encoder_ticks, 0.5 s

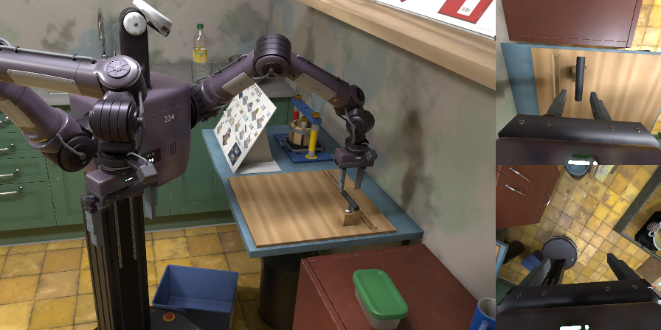R joints -5 143 24 108 -81 54 128, 406 -313 339, 0 0 -100, 0 -100 0, 110. L joints 131 1 131 92 47 39 -42, 484 462 139, 0 0 -100, -62 -78 0, 45. Torso joints 721. Base. Camera 1022 -732 842, -55 70 -46, 77 64 5
1986,3677,2327,3277,1129,2660,3501,110,3536,2057,3541,3100,2578,2492,1574,45,721,0,0,2048

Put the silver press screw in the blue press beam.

1987,3676,2327,3278,1129,2660,3501,110,3487,2033,3536,3071,2620,2461,1650,45,721,0,0,2048
